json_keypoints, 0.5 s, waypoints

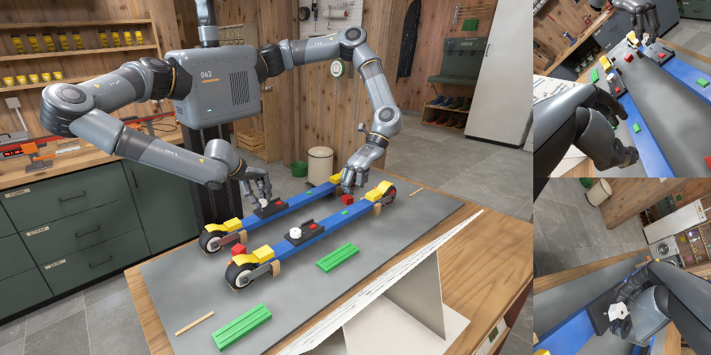R 353 -46 108, 33 14 -93, -37 93 1, 22, tips 15 25 123, 25 64 125, 6 62 124, -14 42 56. L 524 190 139, 0 0 -100, 2 100 0, 44, tips 17 -17 124, 26 -77 124, 6 -77 124, -13 -40 66. Base. Camera 1001 -462 576, -74 50 -45, 59 81 -6
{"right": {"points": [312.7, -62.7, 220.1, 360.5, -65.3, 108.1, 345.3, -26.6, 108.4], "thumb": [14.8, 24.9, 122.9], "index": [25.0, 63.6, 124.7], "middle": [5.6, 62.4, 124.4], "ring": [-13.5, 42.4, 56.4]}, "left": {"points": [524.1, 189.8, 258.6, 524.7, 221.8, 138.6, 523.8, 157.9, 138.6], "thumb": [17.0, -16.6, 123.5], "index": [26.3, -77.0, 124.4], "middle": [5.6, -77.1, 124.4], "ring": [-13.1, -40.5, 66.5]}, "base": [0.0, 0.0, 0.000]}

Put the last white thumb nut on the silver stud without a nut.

{"right": {"points": [310.5, -64.6, 214.7, 356.7, -58.9, 103.3, 347.1, -33.8, 103.8], "thumb": [21.8, 58.9, 109.9], "index": [24.0, 45.6, 117.7], "middle": [5.6, 44.6, 115.9], "ring": [-13.3, 42.0, 57.0]}, "left": {"points": [524.5, 189.8, 258.2, 525.1, 221.8, 138.2, 524.1, 157.8, 138.2], "thumb": [17.4, -16.5, 123.5], "index": [26.5, -77.5, 124.4], "middle": [5.6, -76.5, 124.3], "ring": [-13.2, -40.5, 66.6]}}
